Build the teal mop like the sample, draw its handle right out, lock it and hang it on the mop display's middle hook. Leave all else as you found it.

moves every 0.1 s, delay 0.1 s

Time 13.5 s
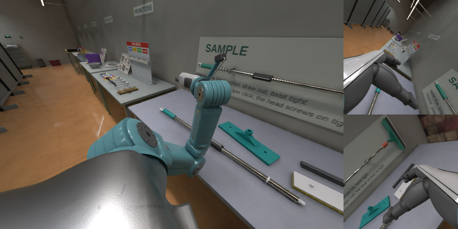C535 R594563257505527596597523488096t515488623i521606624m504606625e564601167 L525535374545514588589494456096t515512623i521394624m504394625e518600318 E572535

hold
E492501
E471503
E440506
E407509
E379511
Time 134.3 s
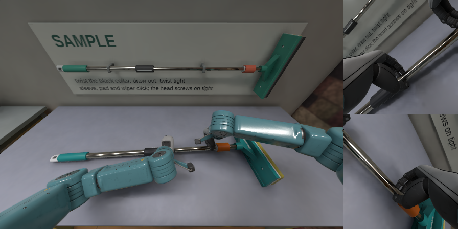C541 R547618328523595477497524597014t516534622i524562624m504563624e604560286 L498621325504597523506523403018t515467623i521435625m504434625e426596279 E500541

Lt502479492i499515495
Lm501508497
Lt502482494i500514496m501507498
Lt502484494i500513496
Rt504532484m501493497 Lt501487496i500511497m500506499
Lt501490497i499508498m500504499
Lt500493498i499507498m500503499
R500502500 Lt500496499i500504499m500502499
R501502500 L498500500t500498499i500503499
R503502500 L496501500e495497502
R505501500 L493501500t500497499
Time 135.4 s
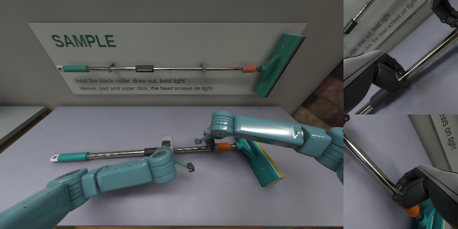C541 R547618328523595477497524597014t517534622i524562624m505563623e604560286 L498621325504597523505523403017t516467623i521435625m504435625e425596279 E500541

R508501500 L491501499t500493498i500506498m500503499
R510501500 L490500499t501487496i499510497m500505498
R512501501 L487501500t501486496i499511497m499506498
R514502501 L485501501
R515502502 L484501502m499506498
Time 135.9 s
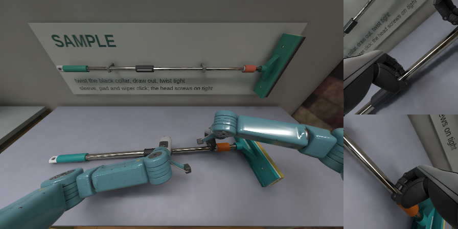C541 R548618327521595477495524597014t521534622i525562625m505562623e606560285 L496621324506597523503523403016t517466623i521435625m506435625e422596278 E500541

R516502502 L484501503t499488496i500510497m499505498
R516502502 L484502503t499491497i500508498m498504499
Lt498493498i500507498
Lt498495499i499506499m497503499
Lt498497499i499505499
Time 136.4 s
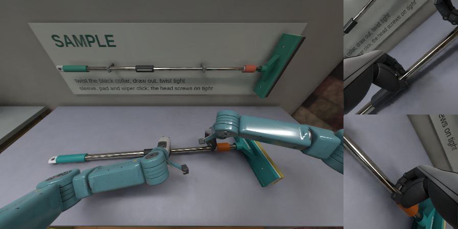C541 R548618327520595477494524597013t522534622i525563625m506562623e607560284 L495621323507597523502523403017t517466624i521434626m507434626e421596278 E500541

Lt498498499i499504499m497502499
R517503502 L484502503t498500500i500503499
R522503502 L476502503t499501500m497501499
R528504502 L469503503t499499500i500504499m497502499
R500500500500500500500 L500500500500500500500t500497499i500506498m496504498
L505500500
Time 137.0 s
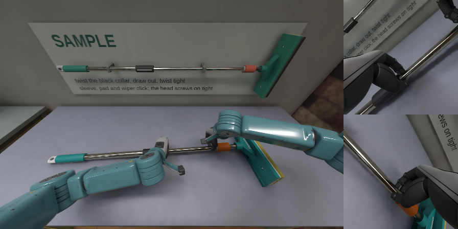C541 R549618327520595478493524597013t521535622i525563625m506563623e608560283 L494621323508597522500522403018t516466623i522433626m508433626e419596277 E500541

hold
Lt500496499i499504499m499502500
hold
L499500500i499505499
R511503502500501498500 L485501502500497502500t500490497i500509498m500504498e489496499
R525506504500503496500 L465503504500494504500t500488496i500510498e476493496
